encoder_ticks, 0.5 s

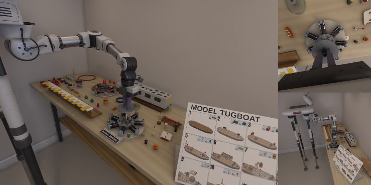R joints 3 98 101 106 84 77 72, 520 -398 134, -1 0 -100, 2 -100 0, 15. Torso joints 670. Base. Camera 40 -805 501, 75 52 -41, 60 -80 8
2079,3165,3198,3256,3009,2923,2862,15,670,0,0,2048

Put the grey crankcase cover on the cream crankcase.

2092,3156,3209,3244,3022,2916,2872,8,670,0,0,2048
